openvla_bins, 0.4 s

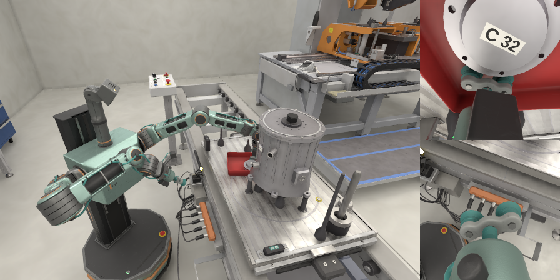R -132 183 1030, 57 46 68, 70 16 -70, 40. L 273 125 1384, 1 86 51, -90 -22 38, 40. Camera 830, -1 -86 -51

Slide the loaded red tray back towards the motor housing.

128 128 128 128 128 128 255 120 85 102 126 137 112 255
